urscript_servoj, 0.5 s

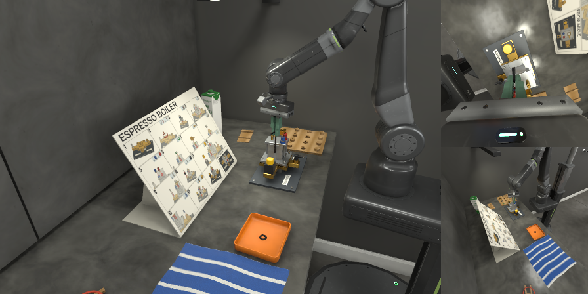R joints -15 22 103 -1 56 -65, 446 34 187, 0 -1 -100, 99 -17 0, 4. Torso joints 480. Base. Camera 86 998 664, 47 -75 -46, -86 -51 -4
servoj([-0.2615, 0.3765, 1.7918, -0.0091, 0.9740, -1.1374])
rq_move(245)
set_torso([0.480])
set_base([0.000, 0.000, 0.0000])

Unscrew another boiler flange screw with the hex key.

servoj([-0.2650, 0.3294, 1.8673, 0.0022, 0.9561, -0.1013])
rq_move(255)
set_base([0.000, 0.000, -0.0001])
